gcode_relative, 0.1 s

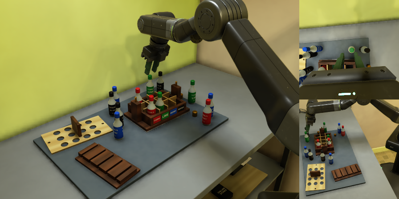R 492 -679 150, 24 -22 -94, -67 -74 0, 30. Base. Camera 396 431 621, 8 -87 -48, -100 -8 -2

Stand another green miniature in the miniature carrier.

G91 G1 X0.6 Y-3.9 Z-1.0
